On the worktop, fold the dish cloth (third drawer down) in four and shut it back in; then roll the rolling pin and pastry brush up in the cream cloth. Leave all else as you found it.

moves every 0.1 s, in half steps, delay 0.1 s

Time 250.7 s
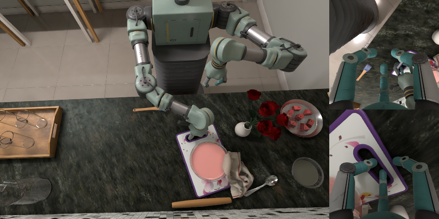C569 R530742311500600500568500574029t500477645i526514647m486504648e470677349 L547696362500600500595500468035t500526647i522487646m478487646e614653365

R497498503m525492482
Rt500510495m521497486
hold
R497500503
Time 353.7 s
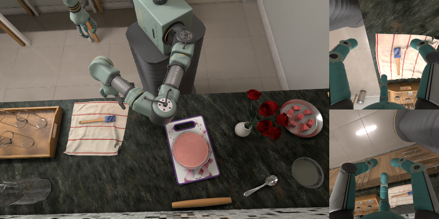C569 R384696445500600500569500428033t500475647i521512646m478513647e367652511 L434703346499600498546498411117t500567647i558467647m444467647e493656311

L598490356491476501500t500494500i491505500m510506500
L598490356490476503500t500493500i491505500m510506500
L598490356490476503500t500492500i491505500m510506500
L598490356488476502500t500491500i490505500m510506500
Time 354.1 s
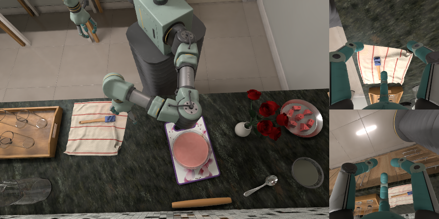C569 R384696445500600500569500428033t500475647i521512646m478513647e367652511 L449702324499600493556495417094t500560647i547473647m456475647e515656308

L598490356489476500500t500491500i490506500m510506500
L597492358489476500500t500492500i490506500m504503500
L595492357489476500500t500490500i495503500m504502500
L595490357488476502500t500488500i496502500
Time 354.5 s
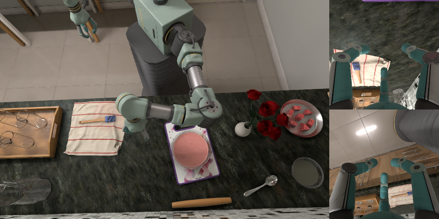C569 R384696444500600500569500428033t500475647i521512646m478513647e367652511 L463701301499599489566492426070t500549647i536479647m466481647e533658309

L596490355488476502500t500498499i496502499m504502499
L597490358490476503500t500496499i491505498m508505498
L600494363489478500500i498501499m501501499
L602504373489478500500t500492499i495503499m505503499
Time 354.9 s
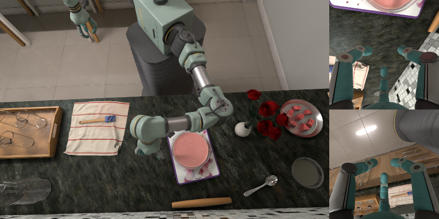C569 R384696444500600500569500428033t500475647i521512646m478513647e367652511 L478700278500599484576489435057t500541646i530483646m471483646e542661312

L604514384488480502500t500498500i504498501m496498501
L607530398488482502500t500499501
L610542412486484503500
L613552422486484503500
